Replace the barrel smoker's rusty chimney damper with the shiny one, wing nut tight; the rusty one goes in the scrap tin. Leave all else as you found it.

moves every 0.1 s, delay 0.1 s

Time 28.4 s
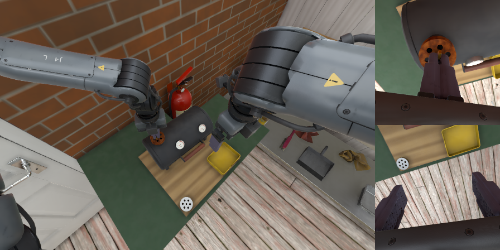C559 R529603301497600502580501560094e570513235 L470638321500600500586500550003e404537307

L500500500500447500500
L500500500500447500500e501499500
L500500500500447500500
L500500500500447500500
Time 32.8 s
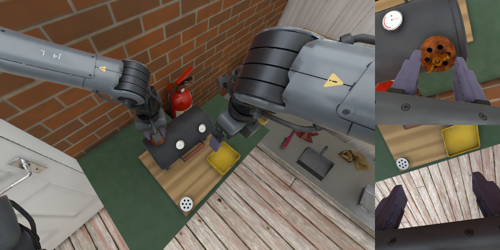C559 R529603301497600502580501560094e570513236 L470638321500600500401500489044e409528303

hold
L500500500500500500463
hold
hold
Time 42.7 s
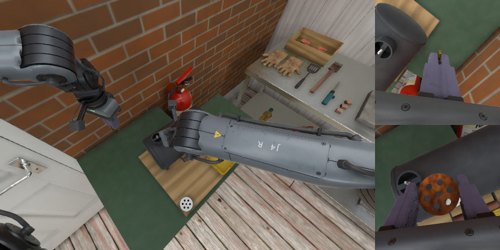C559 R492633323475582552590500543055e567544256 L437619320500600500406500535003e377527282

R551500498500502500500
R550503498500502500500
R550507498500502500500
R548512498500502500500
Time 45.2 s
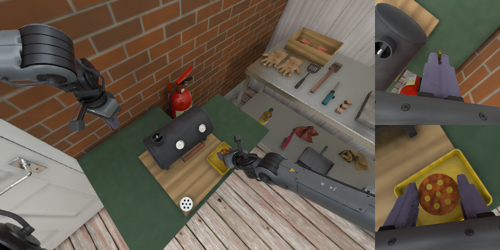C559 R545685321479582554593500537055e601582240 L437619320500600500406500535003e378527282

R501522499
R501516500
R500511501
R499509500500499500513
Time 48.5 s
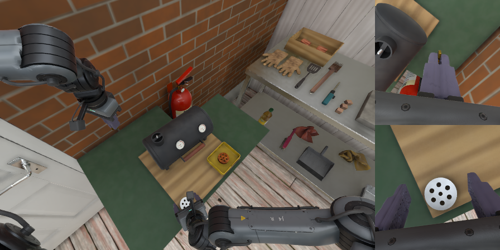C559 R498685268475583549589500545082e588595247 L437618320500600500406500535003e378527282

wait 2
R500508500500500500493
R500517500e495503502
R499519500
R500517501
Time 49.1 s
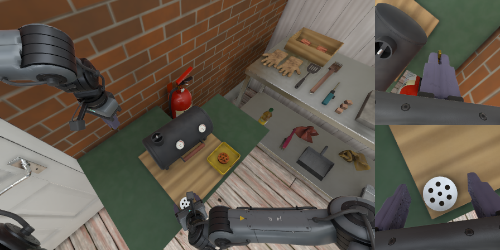C559 R498690268475583549589500545082e586597248 L437619320500600500406500535003e378527282

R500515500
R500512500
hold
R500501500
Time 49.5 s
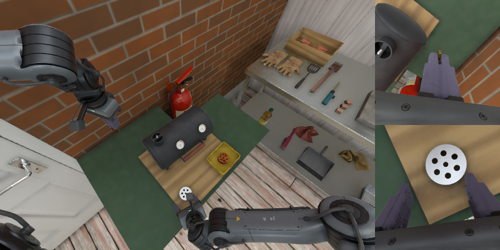C559 R498696268475583549589500545075e585599248 L437619320500600500406500535003e378527282

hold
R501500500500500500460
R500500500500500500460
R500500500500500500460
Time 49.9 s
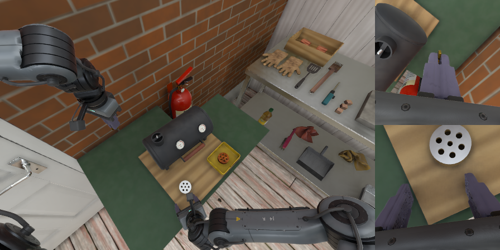C559 R498696268475583549589500545075e585599248 L437619320500600500406500535003e378527282

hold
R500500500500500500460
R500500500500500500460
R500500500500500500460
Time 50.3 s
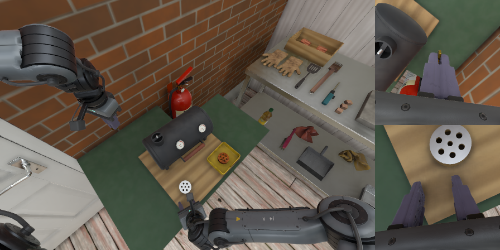C559 R498696268475583549589500545035e585599248 L437619320500600500406500535003e378527282

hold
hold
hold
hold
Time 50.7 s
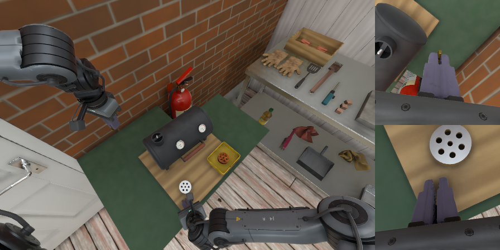C559 R498696268475583549589500545000e585599248 L437619320500600500406500535003e378527282

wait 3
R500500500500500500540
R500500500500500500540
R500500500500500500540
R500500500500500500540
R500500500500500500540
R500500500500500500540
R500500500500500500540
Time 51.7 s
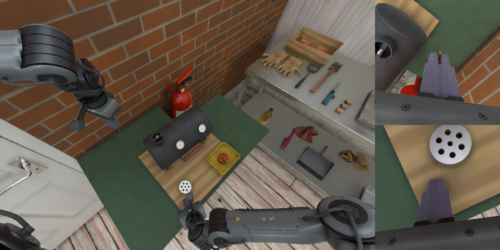C559 R498696268475583549589500545021e585599248 L437619320500600500406500535003e378527282

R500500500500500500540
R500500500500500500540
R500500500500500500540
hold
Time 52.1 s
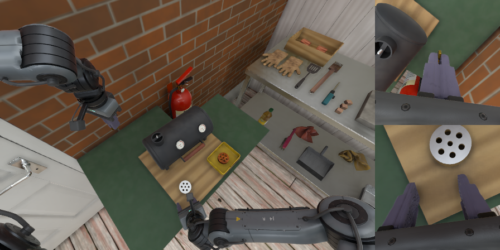C559 R498696268475583549589500545071e585599248 L437619320500600500406500535003e378527282

hold
hold
hold
R500497500
R500492500
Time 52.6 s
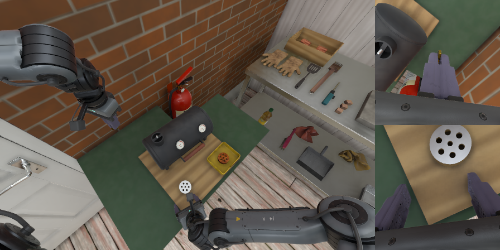C559 R498695268475583549589500545083e585599248 L437619320500600500406500535003e378527282

R500485500
R500478500
R501479500
R500484500
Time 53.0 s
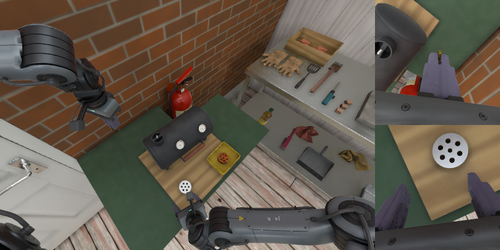C559 R498688268475583549589500545083e588596247 L437619320500600500406500535003e378527282

R499490500
hold
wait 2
R500500500
R500500502
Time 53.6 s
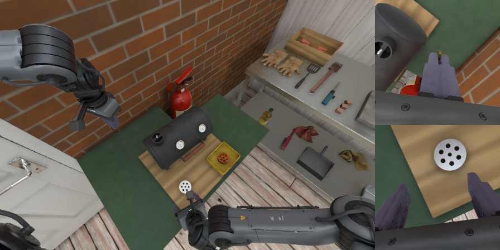C559 R498685268475583549589500545083e588595247 L437619320500600500406500535003e378527282

R499500509
R498500518
R498500530
R498500536
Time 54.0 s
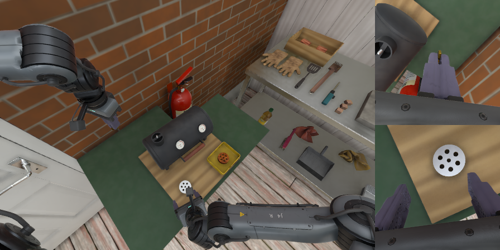C559 R497685274475583549589500545083e587594249 L437619320500600500406500535003e378527282

R497499531
R498500521
R499500510
R500500503
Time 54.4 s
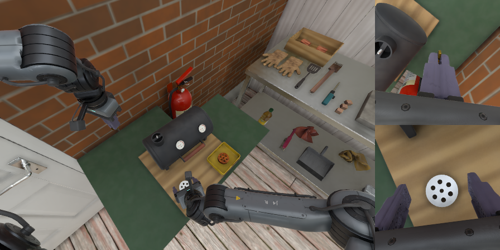C559 R497685286475584549589500545083e585593250 L437619320500600500406500535003e378527282

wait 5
R500500499
hold
hold
hold
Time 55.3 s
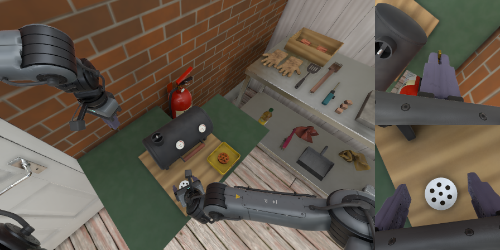C559 R497685286475583549589500545083e585593250 L437619320500600500406500535003e378527282

R500508500500500500493
R500517500
R499519500
R500518500
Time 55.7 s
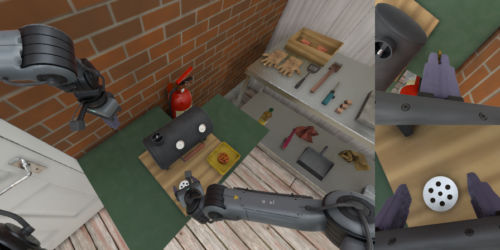C559 R496692286475583549589500545076e584596250 L437619320500600500406500535003e378527282

R500516500
R501513500
R500506500
R500502500
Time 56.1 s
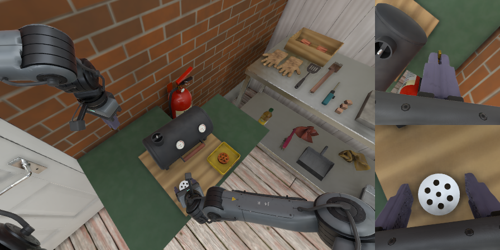C559 R496696286475583549589500545076e583599249 L437619320500600500406500535003e378527282

hold
R500500500500500500460
R500500500500500500460
R500500500500500500460
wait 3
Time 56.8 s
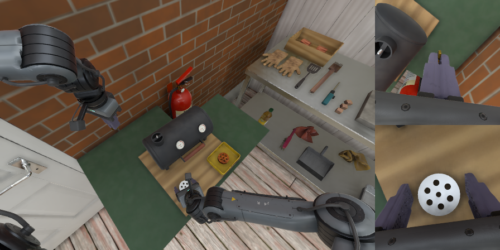C559 R496697286475583549589500545063e582599249 L437619320500600500406500535003e378527282

R500500500500500500460
R500500500500500500490
R500500500500500500490
R500500500500500500490
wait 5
R500491500e500492503
R500482500e502488503
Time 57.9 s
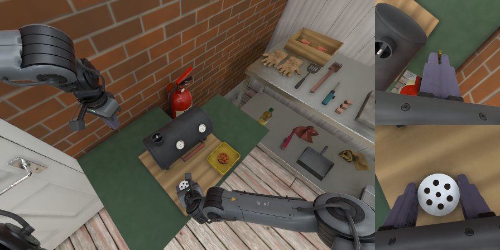C559 R496695286475583549589500545056e583598250 L437619320500600500406500535003e378527282

R500472501
R499464501
R498458503
R496454505
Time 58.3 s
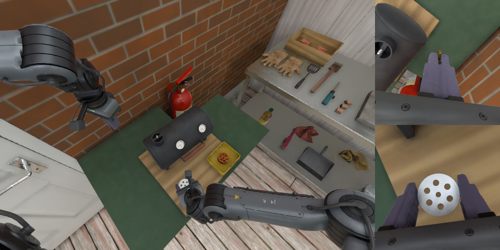C559 R496680286475583549589500545056e585590251 L437619320500600500406500535003e378527282

R496451506
R496451505e495467508
R496451505
R496451506
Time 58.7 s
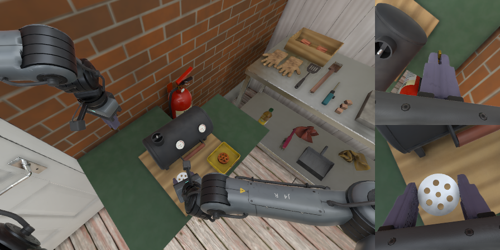C559 R495661288475583549589500545056e584577254 L437619320500600500406500535003e378527282

R495452507
R492454510
R487458518
R482464525
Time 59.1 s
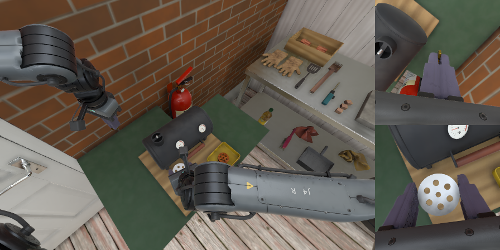C559 R492640292475583549589500545056e580563256 L437619320500600500406500535003e378527282

R476475532
R473486537
R471494539
R471499539500499500500e467500510
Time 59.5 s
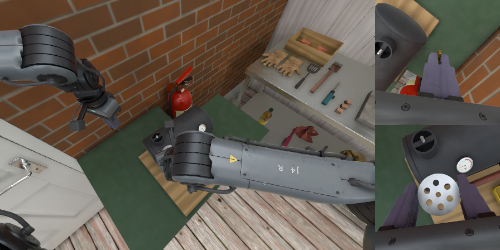C559 R481630307475584549589500545056e567560260 L437619320500600500406500535003e378527282

R473502537e468500508
R477504533
R485508522
R493512510
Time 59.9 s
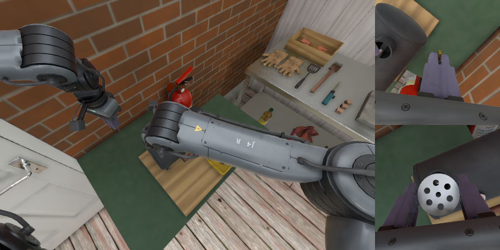C559 R470631322475584548589500546056e554561263 L437619320500600500406500535003e378527282

R498509503
hold
R500500501
hold
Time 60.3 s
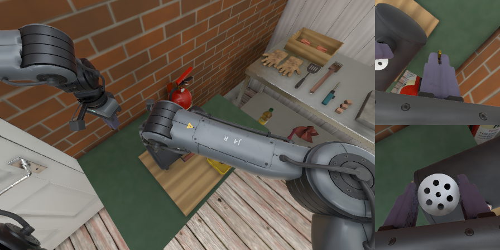C559 R468634323475584548589500546056e554562263 L437619320500600500406500535003e378527282

R501501500
R500506499
R500510499
R500511500
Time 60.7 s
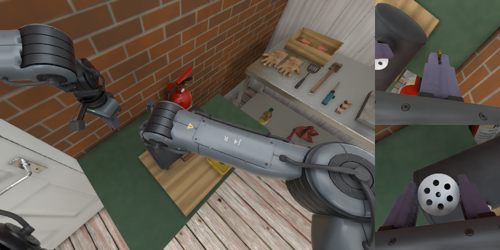C559 R468637323475584548589500546056e554564264 L437619320500600500406500535003e378527282

R500511500
R500510500
R500509500
R500509500
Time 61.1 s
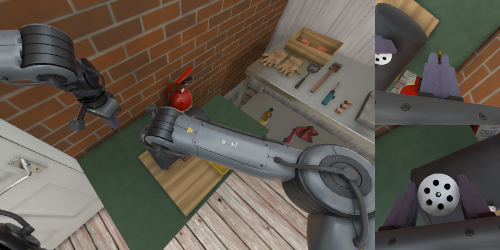C559 R468641323475584548589500546056e553566264 L437619320500600500406500535003e378527282

R500508500
hold
R500501500
hold
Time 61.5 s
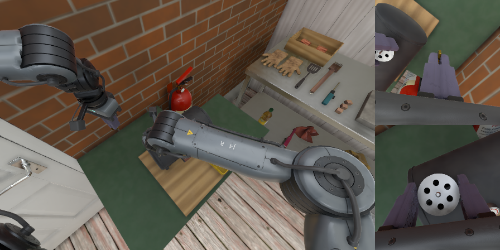C559 R468643323475584548589500546056e553568264 L437619320500600500406500535003e378527282

hold
R500501500500500500521
hold
hold
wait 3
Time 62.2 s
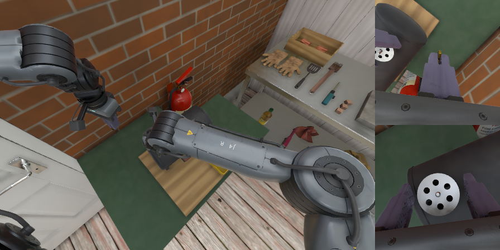C559 R469644323475584548589500546077e553568264 L437619320500600500406500535003e378527282

hold
hold
R501495498
R502487496
R509480492
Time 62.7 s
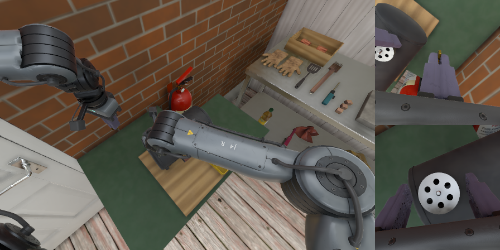C559 R469641322475584549589500546077e554566264 L437619320500600500406500535003e378527282

R520476486
R531479482
R540489480
R546496479 L505502500
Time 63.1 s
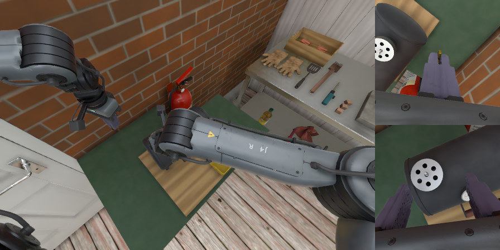C559 R482633315475584549589500546077e569561260 L437619320500600500406500535003e377527282

R547499479 L512504501
R547499479 L523507501
R547498479e545497473 L535511501
R546498479e543497470 L543514501
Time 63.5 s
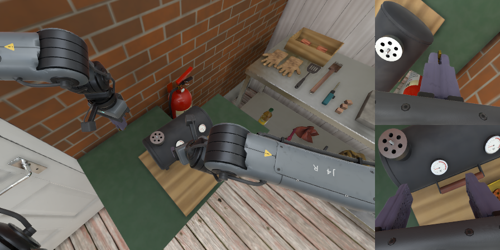C559 R505631304475584549589500546077e590560250 L450623321499600500406499535003e387524288

R544499481e539499469 L546515501e539499526
R536499484 L544515501e533511528
R525499488 L538516501e527516526
R514499494 L526517501e521513519
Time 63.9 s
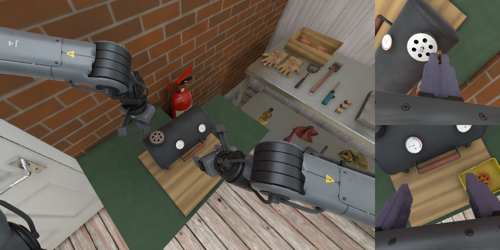C559 R519631298475584549589500546077e604560238 L466629321499600500406500535003e403527300

R505500498 L512516500
L504512500
hold
hold
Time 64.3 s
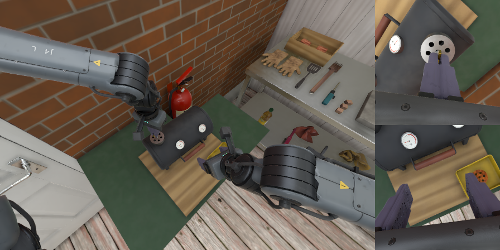C559 R520631298475584548589500546077e605560236 L470634321500600500406500535003e407529303

hold
L499500500
hold
hold
L499500500
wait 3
L500503500
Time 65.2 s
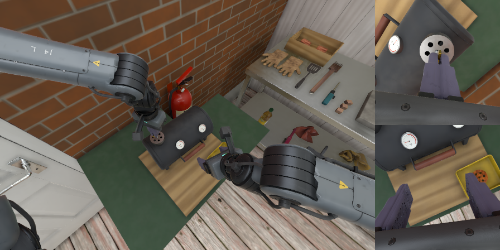C559 R520631298475584549589500546077e605560237 L470634321500600500406500535003e406529303

L500507500
L500507500
L500506500
L500507500
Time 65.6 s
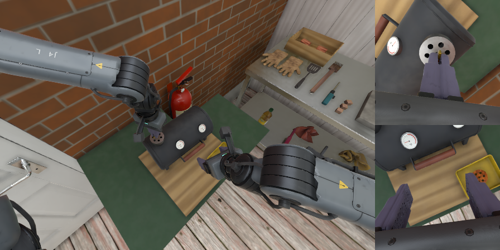C559 R520631298475584549589500546077e605560236 L470637321500600500406500535003e407530304

L500507500
L500504500
hold
hold
L499501500500513500500
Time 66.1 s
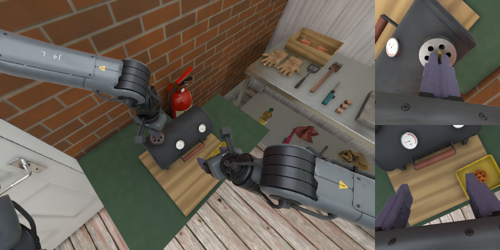C559 R520631298475584549589500546077e605560237 L470638321500600500406500535003e407531304

L499501500500529500500
L500501500500541500500
L500501500500549500500
L500501500500553500500e499502501
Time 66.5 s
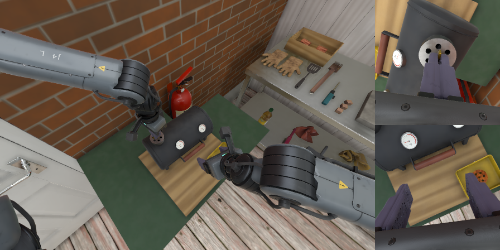C559 R520631298475584549589500546077e605560237 L470638321500600500433500574003e409528303

L499501500500554500500e497505502
L499501500500554500500
L500501500500554500500e501500500
L500501500501553500500e498504502
